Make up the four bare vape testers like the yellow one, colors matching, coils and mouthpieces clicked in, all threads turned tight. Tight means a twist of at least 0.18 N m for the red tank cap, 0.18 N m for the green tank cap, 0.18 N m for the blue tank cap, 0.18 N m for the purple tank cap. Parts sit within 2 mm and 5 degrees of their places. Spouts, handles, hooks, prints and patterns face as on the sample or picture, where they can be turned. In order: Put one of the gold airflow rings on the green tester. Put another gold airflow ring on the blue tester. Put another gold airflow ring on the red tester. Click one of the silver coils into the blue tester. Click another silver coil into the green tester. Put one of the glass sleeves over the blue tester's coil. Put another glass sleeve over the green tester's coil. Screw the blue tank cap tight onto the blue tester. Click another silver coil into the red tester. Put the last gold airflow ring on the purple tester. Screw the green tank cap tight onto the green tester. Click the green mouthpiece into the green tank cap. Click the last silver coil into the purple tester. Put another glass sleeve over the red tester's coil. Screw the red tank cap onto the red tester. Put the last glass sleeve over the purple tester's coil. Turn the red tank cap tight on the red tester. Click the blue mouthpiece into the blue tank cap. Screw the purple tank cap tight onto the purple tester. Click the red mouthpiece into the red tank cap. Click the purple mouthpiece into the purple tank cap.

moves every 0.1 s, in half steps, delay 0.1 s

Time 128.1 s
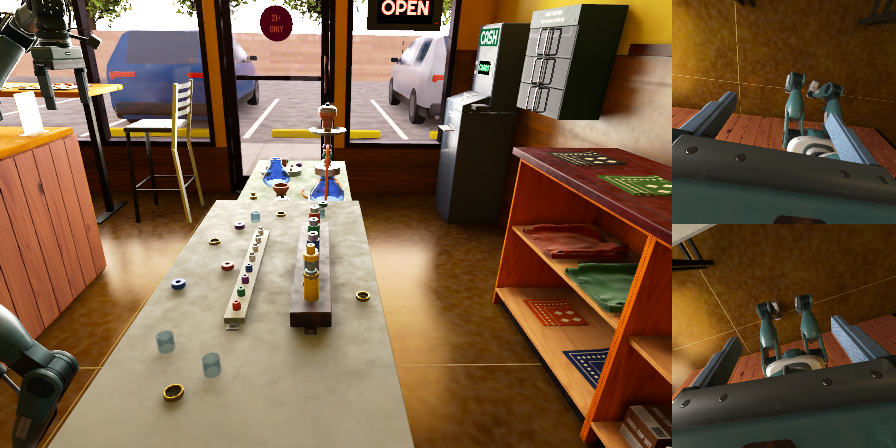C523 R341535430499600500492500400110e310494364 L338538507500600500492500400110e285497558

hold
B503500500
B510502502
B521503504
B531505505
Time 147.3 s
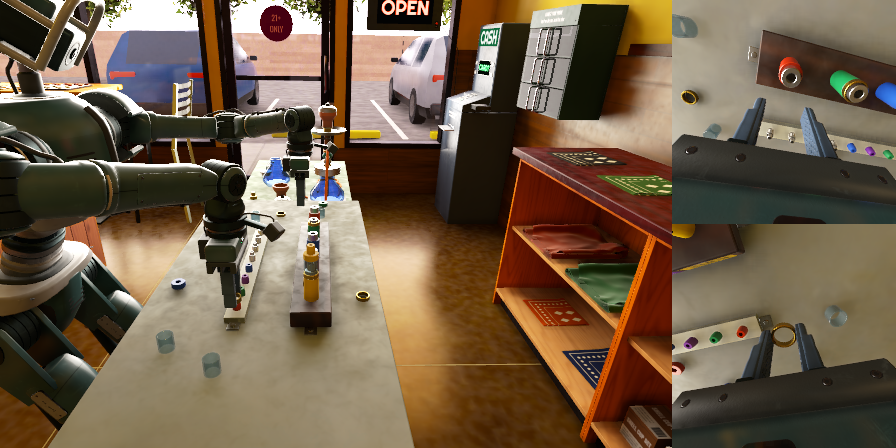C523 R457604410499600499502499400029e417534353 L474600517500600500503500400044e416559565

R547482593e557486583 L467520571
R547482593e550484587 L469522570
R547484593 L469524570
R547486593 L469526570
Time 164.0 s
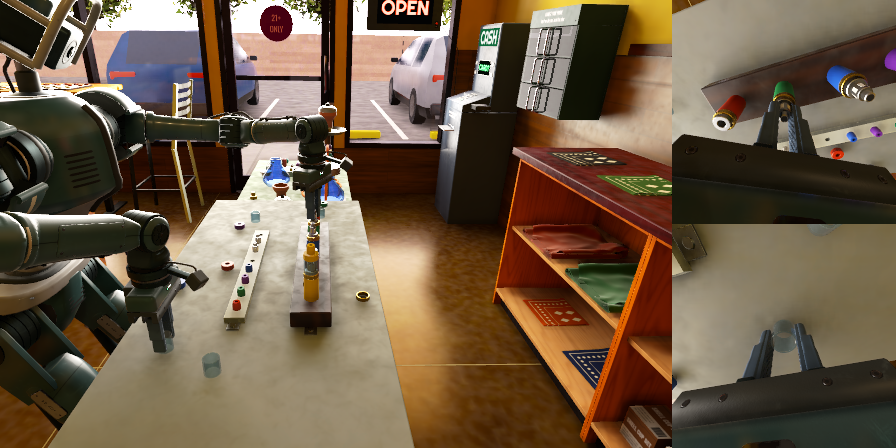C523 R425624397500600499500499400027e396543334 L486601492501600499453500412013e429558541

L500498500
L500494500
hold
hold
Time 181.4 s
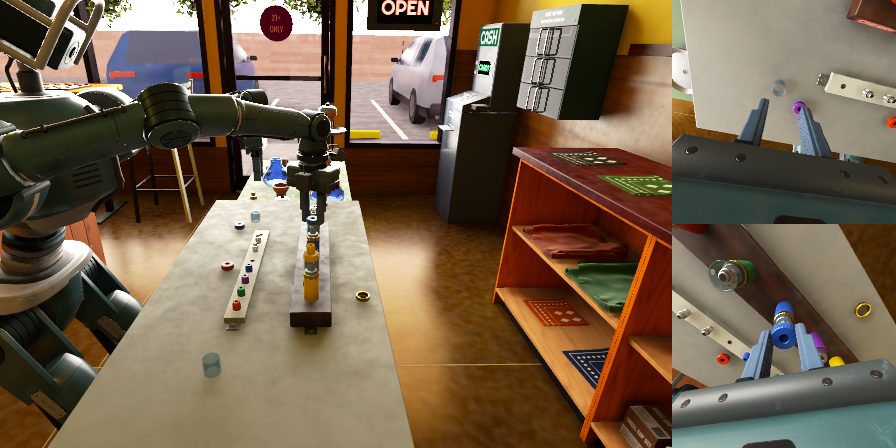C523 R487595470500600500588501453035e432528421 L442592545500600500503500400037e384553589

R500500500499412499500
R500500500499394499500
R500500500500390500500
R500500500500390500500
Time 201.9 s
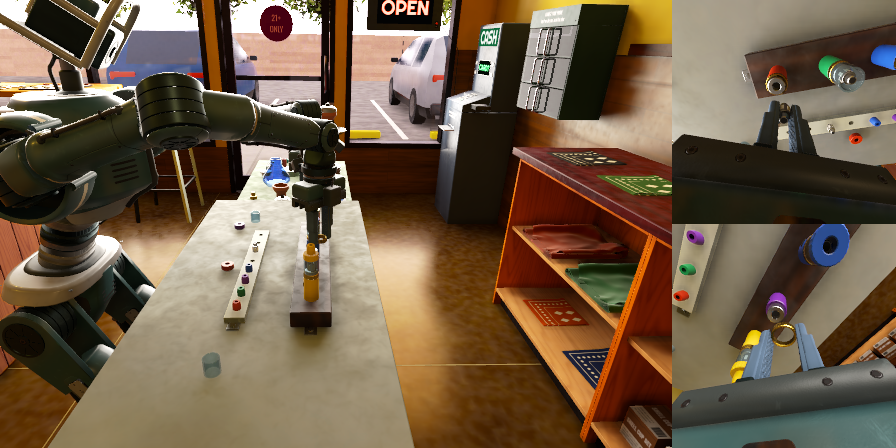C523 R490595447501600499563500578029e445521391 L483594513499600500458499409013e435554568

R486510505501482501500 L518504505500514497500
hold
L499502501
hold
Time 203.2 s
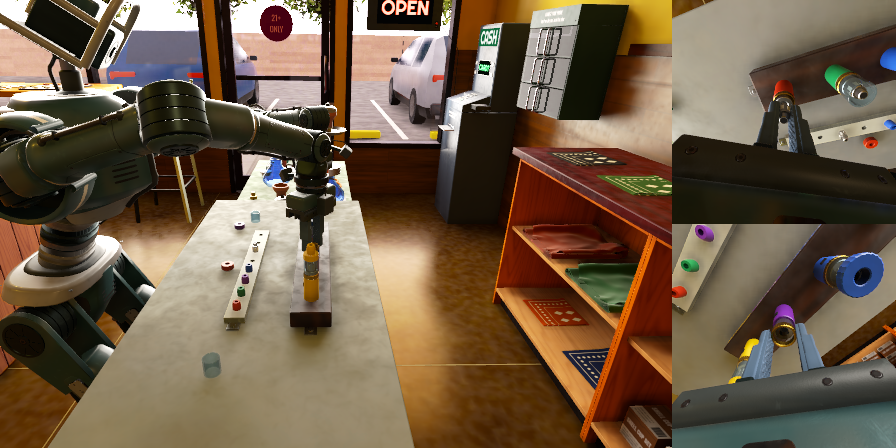C523 R488602448500600500556500583029e446525391 L485599513500600500453500412013e435557568

R500516500 L500526500
R500514500 L500530500e499506501
R500512500500498500500 L500542500
R500510500 L500546500
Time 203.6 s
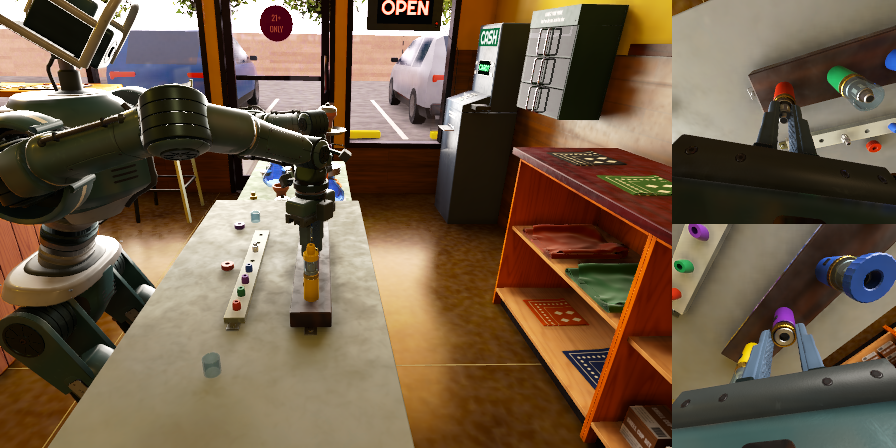C523 R488604448501600500556500583029e446526391 L485601514501600500453501412013e435557568

hold
L500536500
L500524500
L500508500
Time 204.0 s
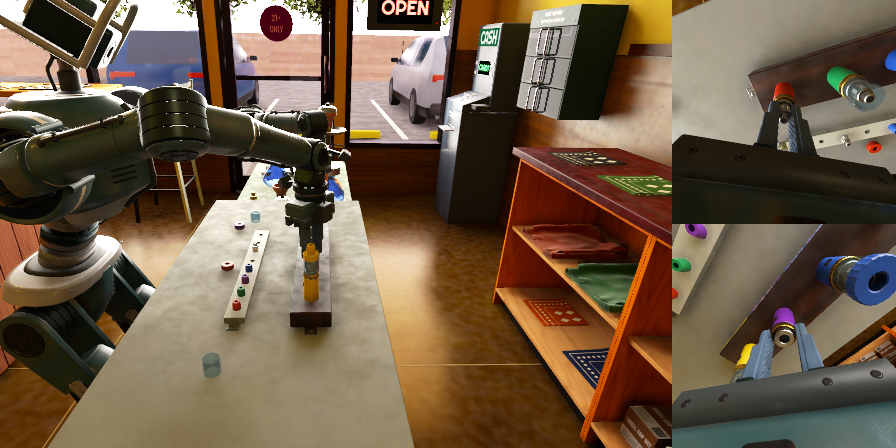C523 R488605448501600500556500583029e446526391 L485601514501600500453501412013e435557568

L500494500
L500492500
hold
hold
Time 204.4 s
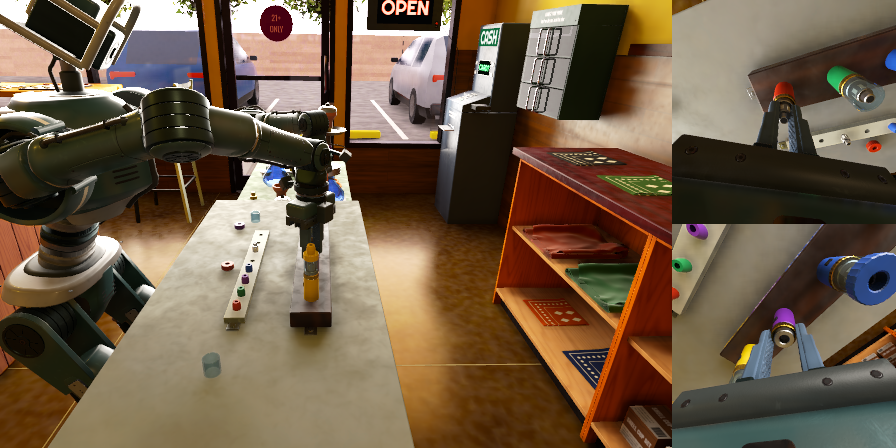C523 R488605448500600500556500583029e446526391 L485601514501600500453500412013e435557568

R500502500500500500511 L500492500499500501511
hold
L500496500501500501500
hold
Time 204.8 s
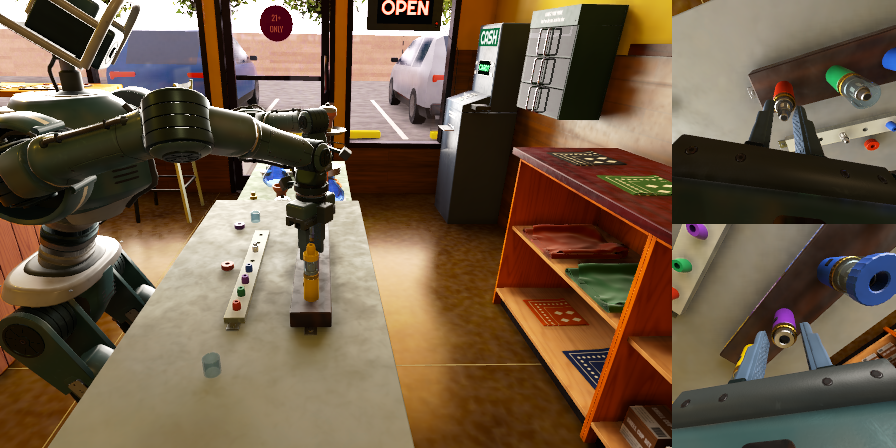C523 R488605448500600500556500583040e446526391 L485600514500600500453500412024e435556568

R500496500500506500500 L500496500501494501500
R500492500500516500500 L500482500500484500500
R500484500500524500500 L500466506500478500500
R499474499500526500500 L499456514500478500500
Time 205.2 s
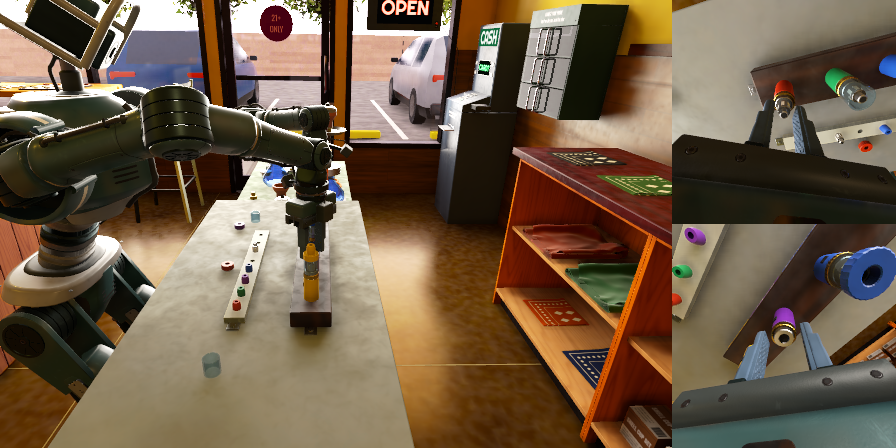C523 R488604448500600500564500577040e446525391 L485596514500600500462500408024e435555568

R493468495500524500500 L501464534500478500520
R481472491500524500500 L503488565500476500500
R465480483500524500500 L505512588500476500500
R451486477500524500500 L505528596500476500500e457506548
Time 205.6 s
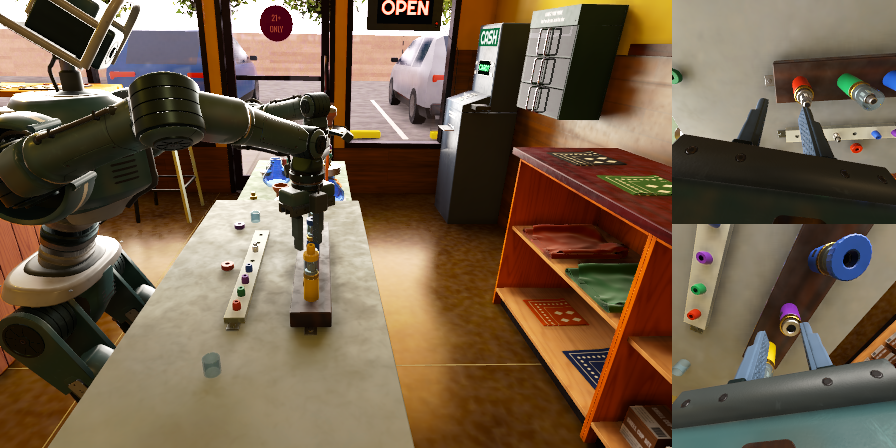C523 R484598446500600500577500564040e443520387 L486592527500600500478500402044e431554574

R445490472500524500500 L506536598500476500500e459506544
R443496471500524500500 L506540598500476500500e462506538
R443500471500524503500e470478465 L505544596500478500500
R445498472500526503500e472476469 L506544595500478500500
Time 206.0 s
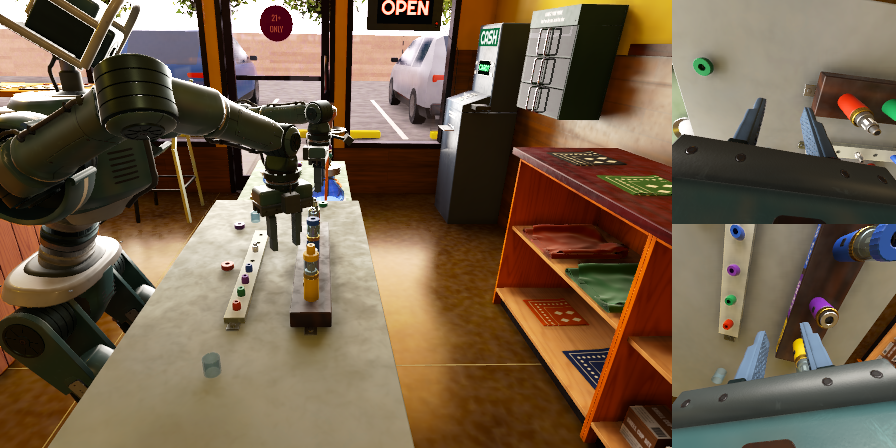C523 R472596440500600500587500549040e437515379 L487601548500600500496500400044e422555583

R450500475500526500500 L505546594500476500500
R458500478500524500500 L505548594500476500500
R469500485499524501500 L505546591501476499500
R481502491499524501500 L505544585501478499500
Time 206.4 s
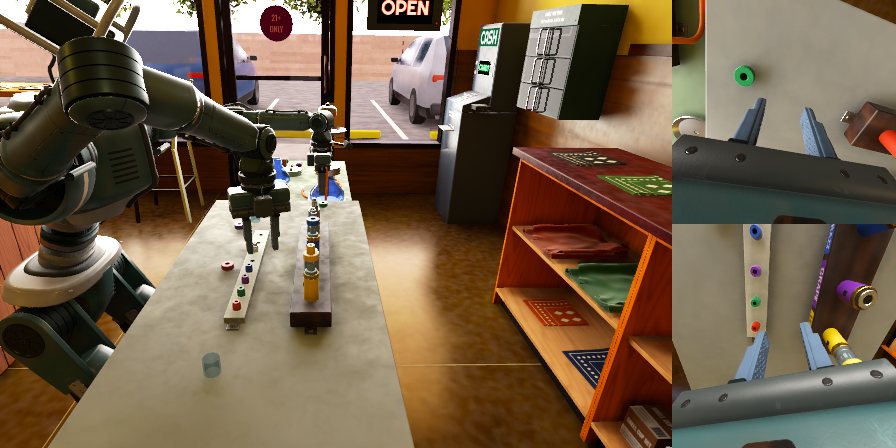C523 R462596435500600499595500531040e432512374 L488611568500600500514500401044e416558587

R490502495501518501500 L504536570500478500500
R496500498501508501500 L502526547500476500500
L500514524501482499500
R500500500 L501504510
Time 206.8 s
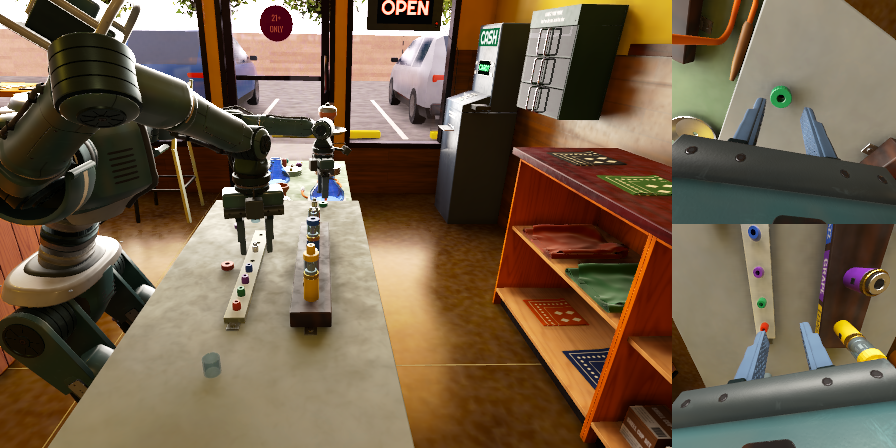C523 R461596435500600500597500523040e431511373 L489617579500600500530500404044e414560588

L501500501500498500500
hold
hold
hold
L500510500
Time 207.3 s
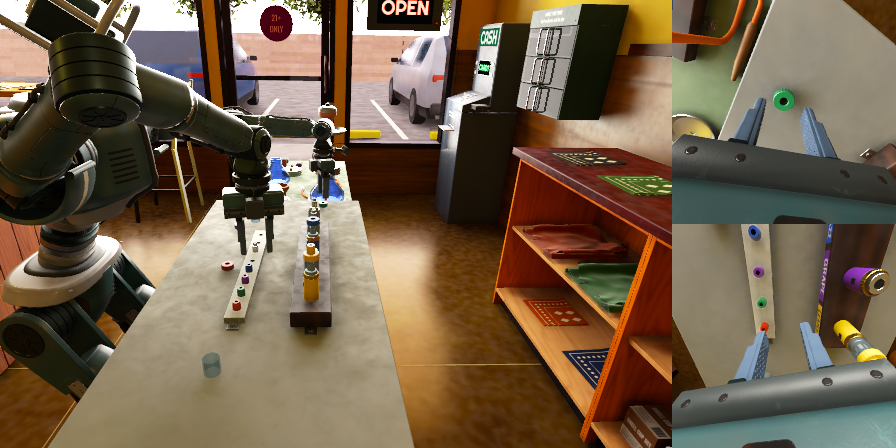C523 R461596435500600500597500523040e431511373 L489617579500600500531500405044e415560588

L500520500
L500532500
L500536500
L499530501
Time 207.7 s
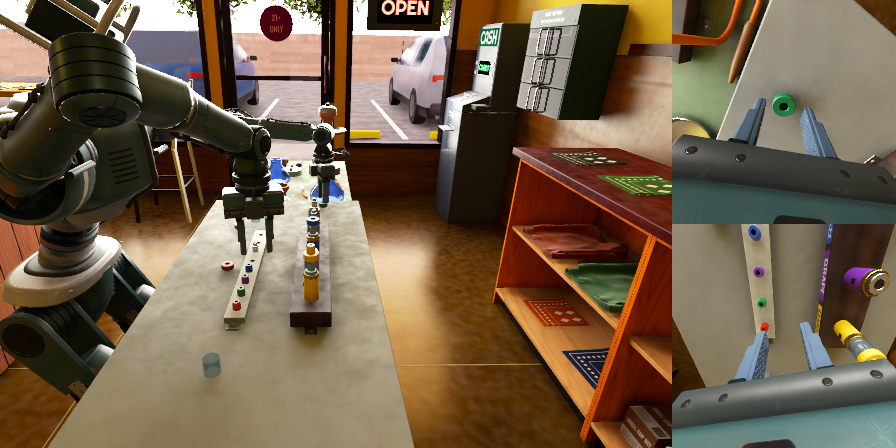C523 R461596435500600500597500523040e431511373 L489623579500600500531500405044e415563587

L499520499
hold
L500502500
L500500500500500500477
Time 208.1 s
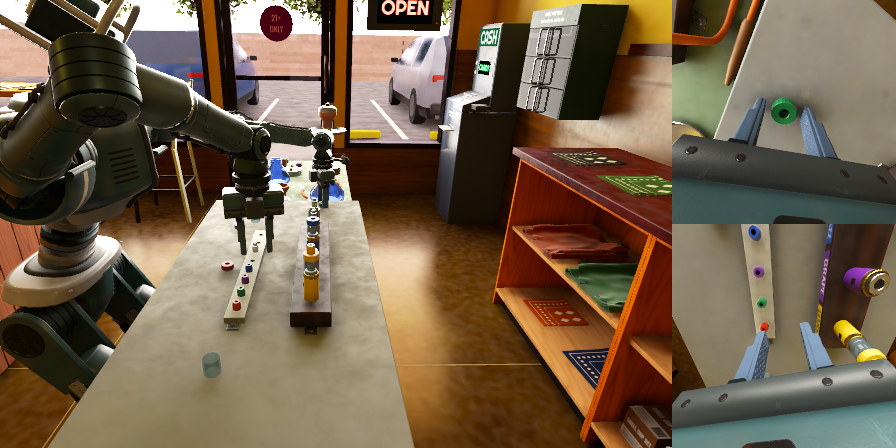C523 R461596435500600500597500523040e431511373 L489626579500600500530500405044e415563587

hold
L500500500
hold
hold
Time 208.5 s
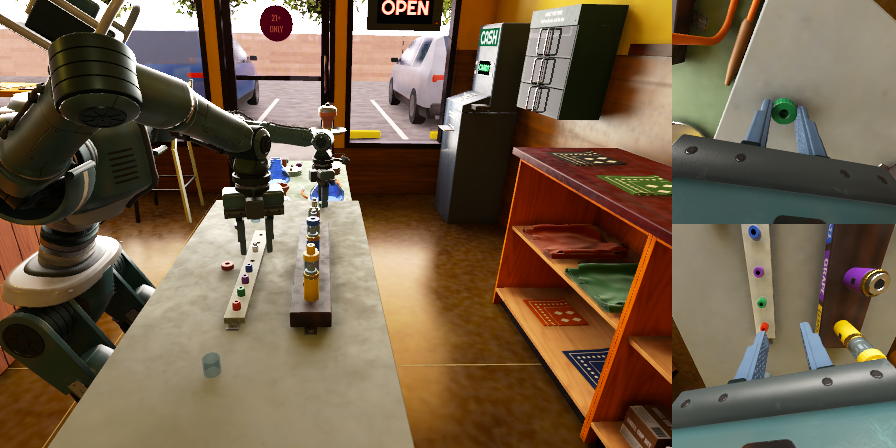C523 R461596435500600500597500523040e431511373 L489626579500600500531500405028e415564587

hold
L500498500500498500500
L500488494500486500490
L499476487500474500500
L499462466500468500500e504480502
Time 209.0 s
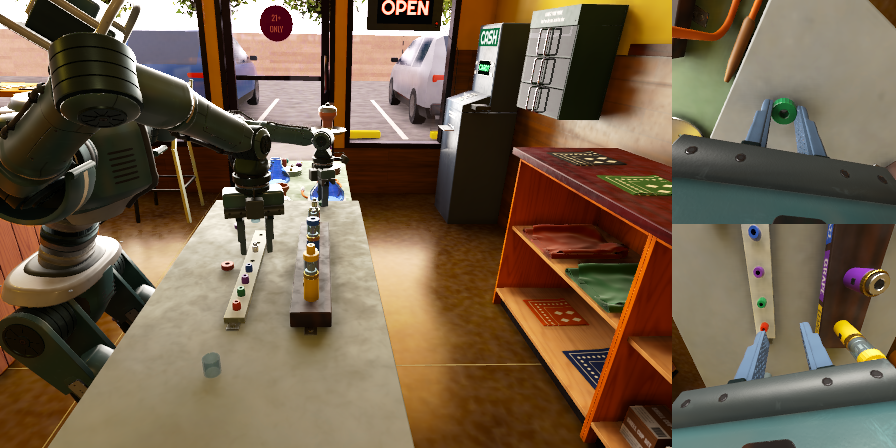C523 R461596435500600500597500523040e431511373 L489623578500600500540500408027e415563587

L499450443500468500500e507478499
L497444426500468500500
L498446418500468500500
L496446414500466500500
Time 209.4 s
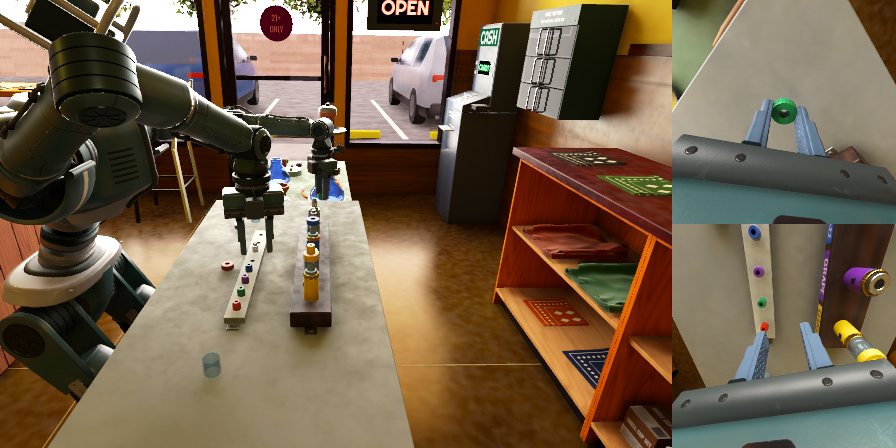C523 R461596435500600500597500523040e432511373 L488612563501600500561500421027e417559586

L497448411499466501500
L497450411499468501500
L498452412500468500500
L498452409500466500500
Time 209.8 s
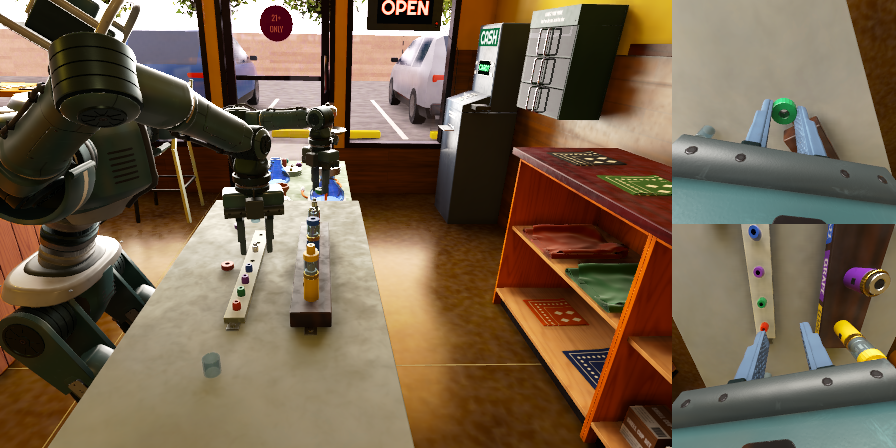C523 R461596435500600500597500523040e432511373 L488601544500600500578500438027e424557581

L497454408500466500500e541480462
L497456408500468500500
L497458408500468500500
Re500498500 L497462405499468501500e540476449
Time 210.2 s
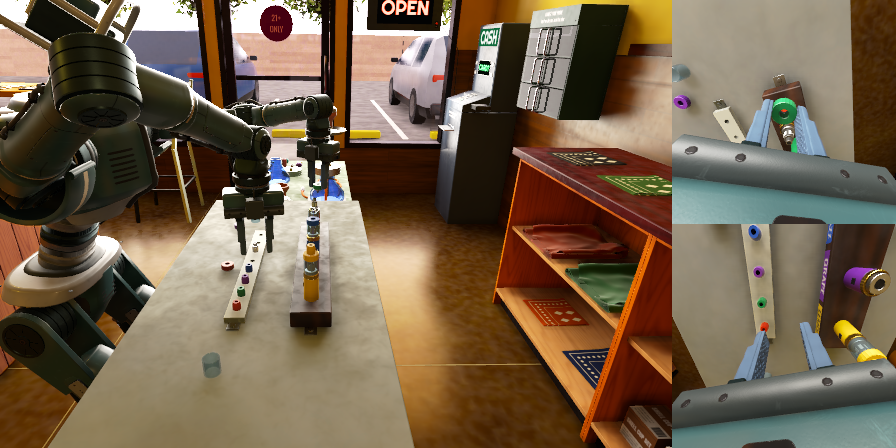C523 R461596435500600500597500523040e431511373 L487591524500600500591500459027e432554572

L498466404500466500500e539466448
L500472402499466499500e536468442
L498480404499468499500e531468445
L496498414500468500500e528478445
